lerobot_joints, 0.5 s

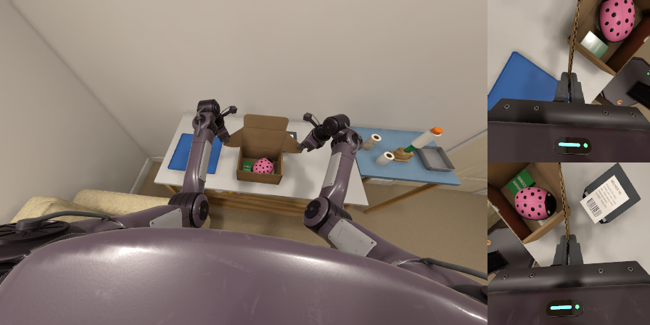R joints 32 -8 29 67 -55 -89 -26, 618 -190 993, 20 32 -93, 86 -51 0, 2. L joints 27 -10 8 74 -2 -93 -60, 613 159 993, 14 -20 -97, -84 -54 -1, 2. Torso joints 909. Base. Camera 126 9 1605, 52 7 -85, 13 -99 0
{"right_j1.pos": 32.2, "right_j2.pos": -8.2, "right_j3.pos": 28.5, "right_j4.pos": 67.3, "right_j5.pos": -54.7, "right_j6.pos": -89.0, "right_j7.pos": -26.3, "right_grip.pos": 2, "left_j1.pos": 27.0, "left_j2.pos": -9.8, "left_j3.pos": 8.0, "left_j4.pos": 74.2, "left_j5.pos": -1.8, "left_j6.pos": -92.7, "left_j7.pos": -59.5, "left_grip.pos": 2, "t1.pos": 909.1, "forward.pos": 0.0, "left.pos": 0.0, "turn_left.pos": 0.0}

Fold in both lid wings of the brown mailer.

{"right_j1.pos": 20.2, "right_j2.pos": -9.2, "right_j3.pos": 16.7, "right_j4.pos": 82.7, "right_j5.pos": -43.3, "right_j6.pos": -85.0, "right_j7.pos": -9.8, "right_grip.pos": 0, "left_j1.pos": 20.2, "left_j2.pos": -8.6, "left_j3.pos": -2.3, "left_j4.pos": 82.3, "left_j5.pos": 9.8, "left_j6.pos": -90.8, "left_j7.pos": -42.6, "left_grip.pos": 0, "t1.pos": 909.2, "forward.pos": -0.1, "left.pos": 0.0, "turn_left.pos": 0.0}
